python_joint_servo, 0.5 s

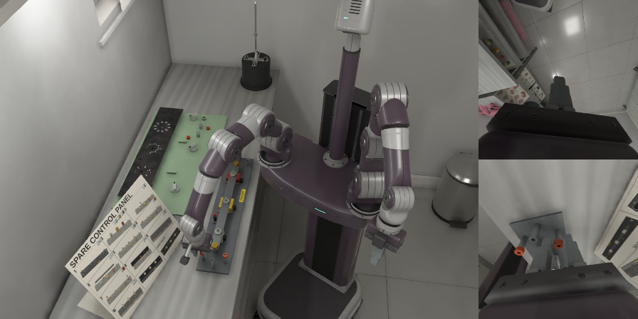R joints 1 37 39 70 -8 46 158, 459 -216 890, -19 -10 -98, 46 -89 0, 29. L joints 39 -3 -7 139 12 42 -47, 289 331 1143, 21 0 -98, 0 100 0, 0. Torso joints 760. Base. Camera 1127 557 2309, -55 -47 -69, -63 78 -3
right.servo_j([0.012, 0.652, 0.677, 1.214, -0.141, 0.795, 2.759])
right.gripper.move(0.029)
left.servo_j([0.672, -0.060, -0.119, 2.426, 0.206, 0.735, -0.814])
left.gripper.move(0.000)
torso.move(0.760)
base.move(0.000, 0.000, 0.000)

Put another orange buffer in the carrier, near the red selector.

right.servo_j([0.212, 0.418, 0.792, 1.451, -0.172, 0.642, 2.680])
right.gripper.move(0.034)
